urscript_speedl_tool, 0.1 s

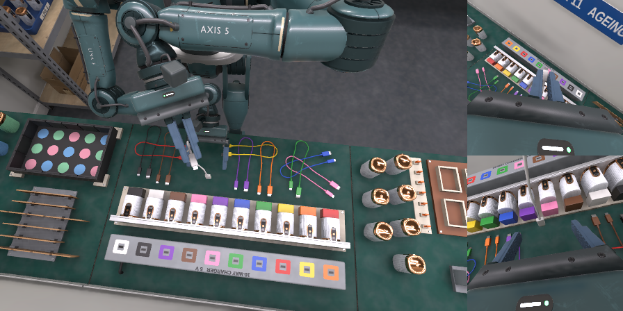R -88 738 242, -7 61 -79, -100 1 10, 99. L -79 414 155, 26 63 -73, -94 0 -34, 11. Base. Camera 825, -1 94 34, 100 1 0

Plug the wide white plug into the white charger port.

speedl(in_tool([0.033, -0.016, 0.068, 0.11, 0.00, -0.09]), a=5) # right
rq_move(116) # right
speedl(in_tool([0.000, 0.000, 0.000, 0.00, 0.00, 0.00]), a=5) # left
rq_move(255) # left
set_base([0.000, 0.000, 0.00])
